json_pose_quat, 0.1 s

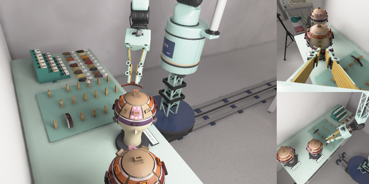R 612 359 256, 42 63 -66, 80 -60 -6, 21. Camera 1040 1067 788, -44 -68 -59, -87 49 8
{"arm": {"position": [0.612, 0.359, 0.256], "rotation": [0.208, -0.819, -0.397, -0.359], "gripper": 0.021}}

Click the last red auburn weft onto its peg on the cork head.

{"arm": {"position": [0.615, 0.377, 0.263], "rotation": [0.247, -0.767, -0.431, -0.407], "gripper": 0.000}}
